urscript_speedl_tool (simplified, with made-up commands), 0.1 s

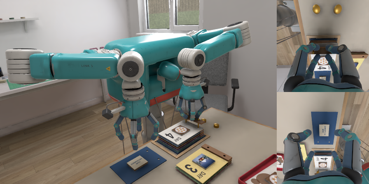R -29 337 517, 0 100 0, 11 0 99, 80, tips 0 -47 123, 46 0 123, 0 46 123, -46 0 123. L 169 367 677, 1 100 -1, 99 -2 -13, 25, tips 0 19 122, 20 0 123, 0 -19 123, -18 0 122. Base. Camera 1308, -3 36 93, 100 8 0

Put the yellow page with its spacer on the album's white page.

right: speedl(in_tool([0.000, 0.000, 0.000, 0.00, 0.00, 0.00]), a=5)
right: rq_move(93)
right: set_thumb([0.000, 0.000, 0.000])
right: set_index([0.000, 0.000, 0.000])
right: set_middle([0.000, 0.000, 0.000])
right: set_ring([0.000, 0.000, 0.000])
left: speedl(in_tool([-0.002, -0.002, 0.051, 0.00, 0.00, 0.00]), a=5)
left: rq_move(235)
left: set_thumb([0.000, 0.000, 0.000])
left: set_index([0.000, 0.000, 0.000])
left: set_middle([0.000, 0.000, 0.000])
left: set_ring([0.000, 0.000, 0.000])
set_base([0.000, 0.000, 0.00])
